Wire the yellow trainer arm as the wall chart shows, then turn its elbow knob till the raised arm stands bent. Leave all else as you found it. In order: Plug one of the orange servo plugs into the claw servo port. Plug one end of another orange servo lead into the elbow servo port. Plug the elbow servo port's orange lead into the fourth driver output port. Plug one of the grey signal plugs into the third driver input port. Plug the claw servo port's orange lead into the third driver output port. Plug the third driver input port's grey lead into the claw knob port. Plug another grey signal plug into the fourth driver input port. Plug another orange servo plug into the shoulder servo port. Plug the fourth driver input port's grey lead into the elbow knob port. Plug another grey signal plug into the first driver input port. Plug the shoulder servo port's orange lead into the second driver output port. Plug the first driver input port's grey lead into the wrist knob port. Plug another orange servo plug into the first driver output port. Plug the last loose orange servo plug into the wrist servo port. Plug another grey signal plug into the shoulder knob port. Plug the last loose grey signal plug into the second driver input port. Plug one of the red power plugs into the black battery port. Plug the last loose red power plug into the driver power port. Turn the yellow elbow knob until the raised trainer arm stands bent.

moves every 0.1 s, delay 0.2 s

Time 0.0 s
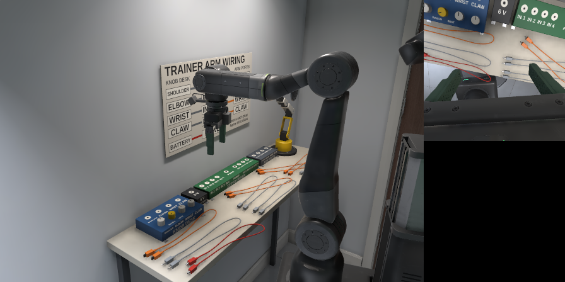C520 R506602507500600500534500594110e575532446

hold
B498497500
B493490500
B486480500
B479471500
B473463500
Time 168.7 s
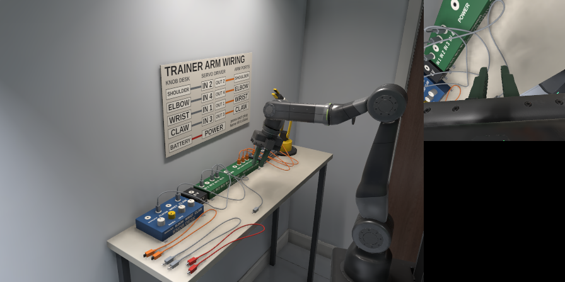C520 R546635547468595497594532514021e632559488

R504503471485510498500
R503502471485510498500
R503503471484510498500
R503503472484511498500
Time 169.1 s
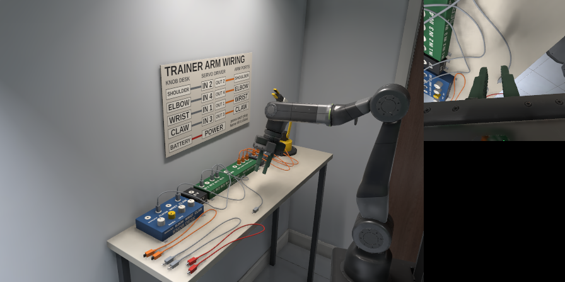C520 R548637533469593478595529490021e634559487

R503503472485511498500
R502506474485510498500
R500510477485510498500
R497516483484510498500
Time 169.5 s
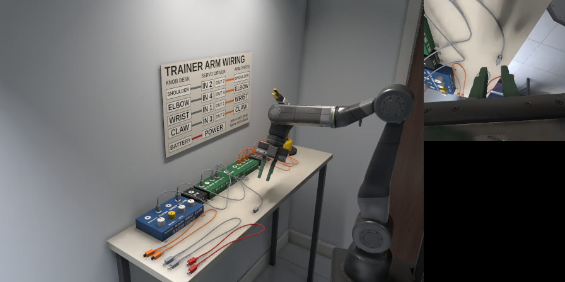C520 R549639522467588464593523470021e636559486

R495520487485510498500
R494522490485510498500
R494521491487509498500
R495516494490507498500
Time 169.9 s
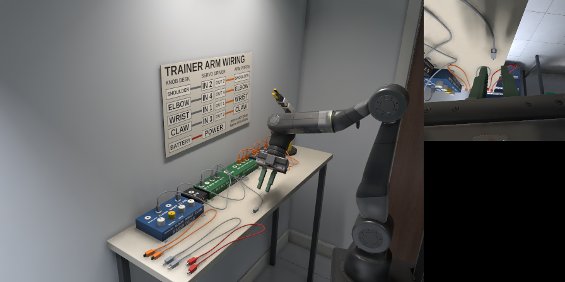C520 R547646513463578449587509451021e633559487

R497510495494504499500
R499505497497502500500
hold
hold
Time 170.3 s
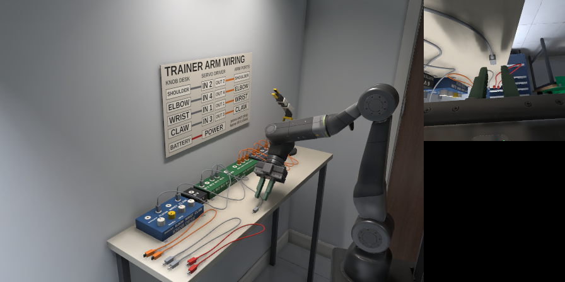C520 R545653511460571443582500442021e627559491

hold
R498504498
R495508495
R492513491
R491515489
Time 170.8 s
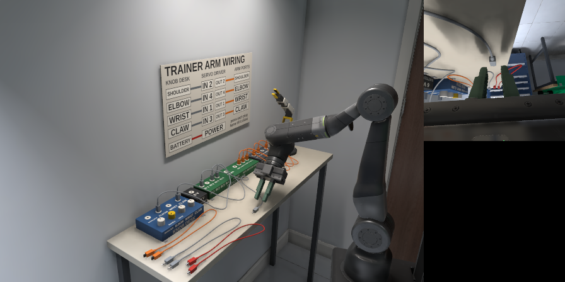C520 R545654510459571442582500442021e627560492

R493511491
R496507494
hold
hold
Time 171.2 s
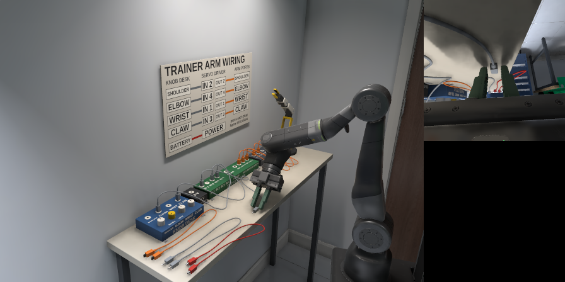C520 R541659506459571442582500442021e623560493

hold
R500500500500500500479
hold
hold
hold
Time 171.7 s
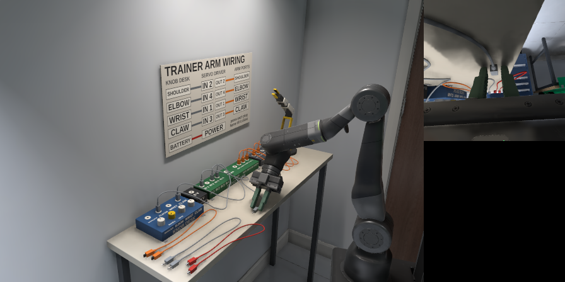C520 R541660506459571442582500442021e622560494

hold
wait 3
R500493500501499500500
R498486500503498501500
R493481502507496501500
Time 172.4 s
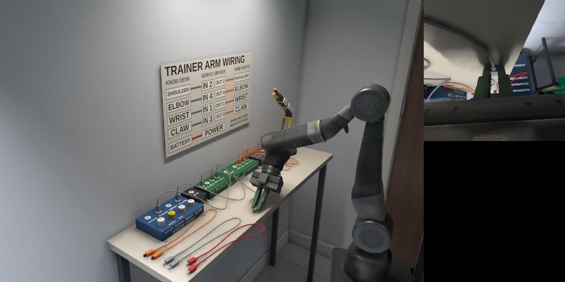C520 R541660506460571442582500442011e622560494

R488480504510493502500
R484481505513490502500
R483482505515489502500
R482482505515490502500
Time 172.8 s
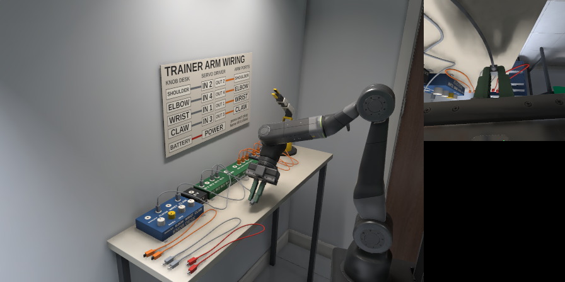C520 R538653507462576447585506448011e625560491

R482482506515490503500
R482483506516489503500
R482483506516489503500
R482483505515489503500
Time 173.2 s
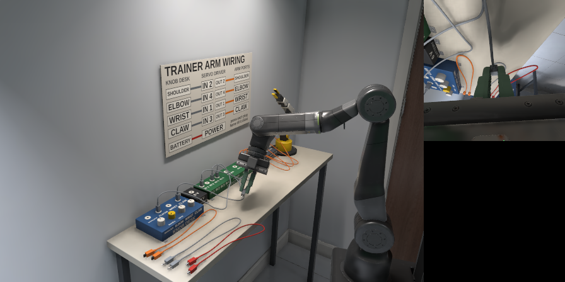C520 R529644510467586461593521468011e624560490

R482484504515489502500
R481488500515490502500
R481492495516490503500
R480496491516489503500
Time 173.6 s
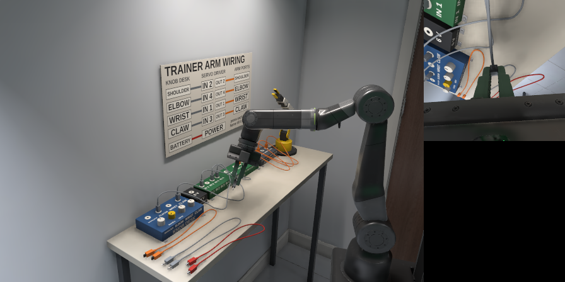C520 R521637512470592477595529490011e622560489

R479498488515489503500
R478500486515489503500
R479500486515489503500
R480500486515489502500
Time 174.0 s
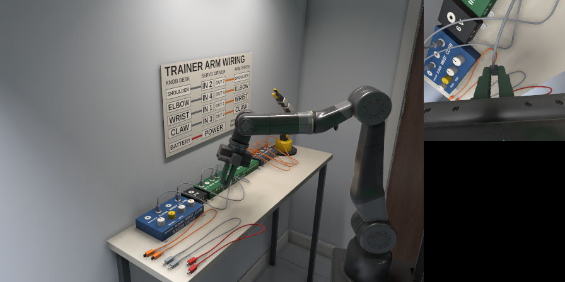C520 R512636508468595494594532513011e618561487

R480499487516490503500
R479500487516490503500
R479500486515489503500
R479499486515489503500
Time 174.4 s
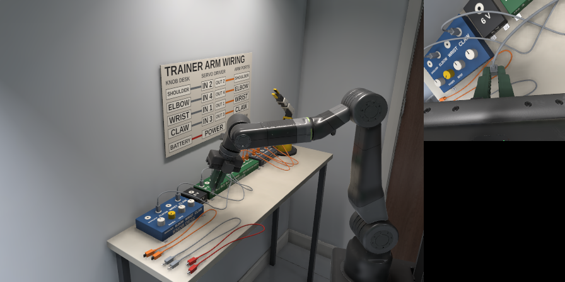C520 R502636502465593511589530535011e613562484

R479499487515489502500
R479499487515489502500
R479500487515489503500
R479500490516489503500
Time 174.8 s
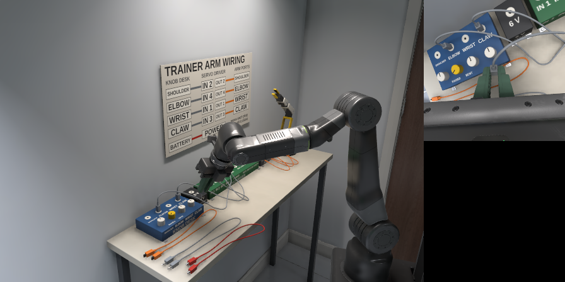C520 R493636496459588525580522556011e607563480

R478501493516489503500
R477503499515490503500
R476505504514490503500
R475510509511492502500
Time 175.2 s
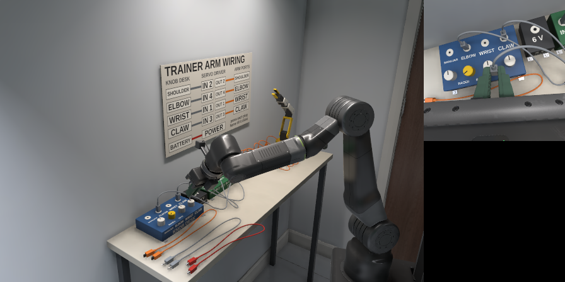C520 R484636492452580536571511570011e600566477

R475514513507495502500
R476515516503497501500
R479514518
R484509514
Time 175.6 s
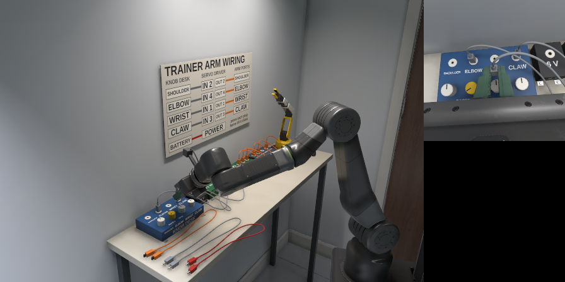C520 R471642496445571543561500579011e591570475

R490504509
R496500504
R500499502
hold
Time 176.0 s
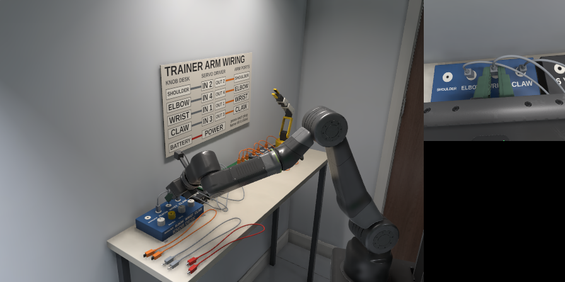C520 R465645501444571543561500579011e584573477

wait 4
R502499501
hold
hold
hold
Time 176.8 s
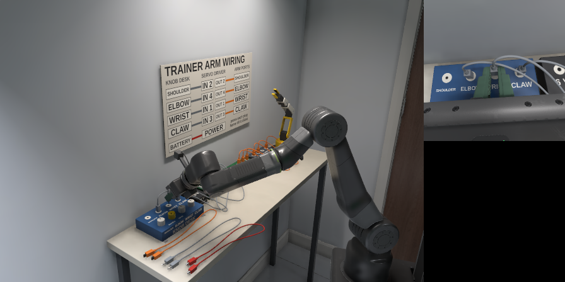C520 R465645501444571543561500579011e584573477

R500500501501500501500
R499502501
R499504501500500501500
R500504501
R502505501
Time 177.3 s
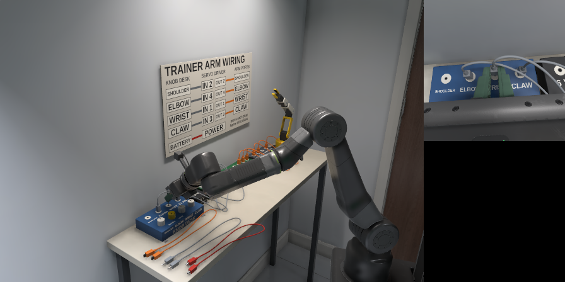C520 R464646501444570543561500579011e583574477

R502508500
R501511501
R501512501
hold
